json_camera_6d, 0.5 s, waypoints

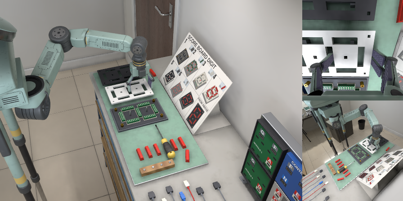R -56 -67 1676, -1 74 67, 94 -23 26, 99. Base. Camera 1115, 0 -74 -67
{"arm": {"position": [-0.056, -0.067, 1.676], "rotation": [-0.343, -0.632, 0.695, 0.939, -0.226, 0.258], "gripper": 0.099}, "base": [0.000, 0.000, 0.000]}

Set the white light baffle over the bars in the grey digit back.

{"arm": {"position": [-0.055, -0.085, 1.658], "rotation": [-0.343, -0.632, 0.695, 0.939, -0.226, 0.257], "gripper": 0.093}, "base": [0.000, 0.000, 0.000]}
